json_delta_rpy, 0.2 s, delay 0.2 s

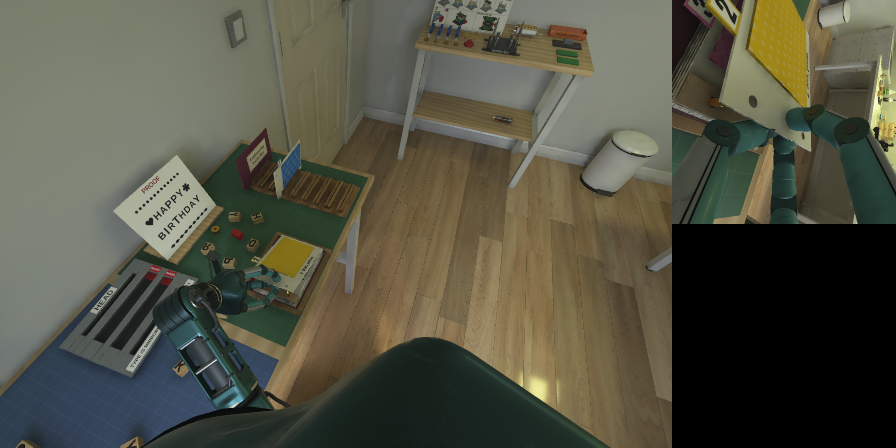R 405 -236 78, -25 -81 -53, -79 -15 60, 0, tips 0 -5 152, 9 5 151, -6 3 151. Base. Head -52 52. Camera 77 -59 737, 39 -49 -78, -78 -62 0

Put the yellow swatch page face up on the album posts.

{"arm": {"position": {"x": -0.3, "y": 0.6, "z": -0.9}, "rotation": {"roll": 0.3, "pitch": 0.0, "yaw": 0.2}, "grip": 0.30}}
